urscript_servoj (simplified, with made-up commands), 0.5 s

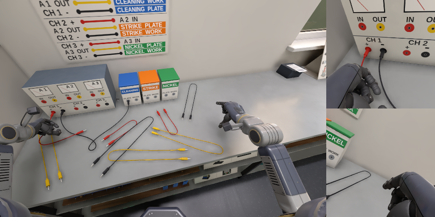R joints 85 36 -79 112 35 -48 12, 535 -276 108, 47 15 -87, 88 0 48, 72, tips 15 -12 123, 16 105 124, 6 44 74, -10 40 66, -21 39 60. L joints 90 44 -59 91 48 -69 34, 477 500 62, 30 -36 -88, -70 -71 5, 10, tips 17 -29 106, 18 -65 108, 6 -43 74, -10 -41 66, -21 -39 60. Torso joints 500. Base. Head 0 46. Camera 113 1 583, 70 0 -72, 0 -100 0
right: servoj([1.4759, 0.6237, -1.3840, 1.9612, 0.6110, -0.8393, 0.2139])
right: rq_move(64)
right: set_thumb([0.015, -0.012, 0.123])
right: set_index([0.016, 0.105, 0.124])
right: set_middle([0.006, 0.044, 0.074])
right: set_ring([-0.010, 0.040, 0.066])
right: set_little([-0.021, 0.039, 0.060])
left: servoj([1.5626, 0.7750, -1.0353, 1.5858, 0.8330, -1.2106, 0.5912])
left: rq_move(229)
left: set_thumb([0.017, -0.029, 0.106])
left: set_index([0.018, -0.065, 0.108])
left: set_middle([0.006, -0.043, 0.074])
left: set_ring([-0.010, -0.041, 0.066])
left: set_little([-0.021, -0.039, 0.060])
set_torso([0.500])
set_base([0.000, 0.000, 0.0000])
set_head([-0.0009, 0.7991])

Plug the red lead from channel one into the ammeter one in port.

right: servoj([1.4773, 0.6224, -1.3855, 1.9609, 0.6103, -0.8380, 0.2127])
right: rq_move(66)
right: set_index([0.016, 0.106, 0.124])
right: set_middle([0.006, 0.043, 0.075])
right: set_ring([-0.009, 0.041, 0.067])
left: servoj([1.5977, 0.6950, -1.0805, 1.5826, 0.9335, -1.1429, 0.3416])
left: rq_move(230)
left: set_thumb([0.017, -0.029, 0.107])
left: set_index([0.017, -0.064, 0.108])
left: set_middle([0.006, -0.043, 0.075])
set_base([0.000, 0.000, 0.0002])
set_head([-0.0014, 0.8007])
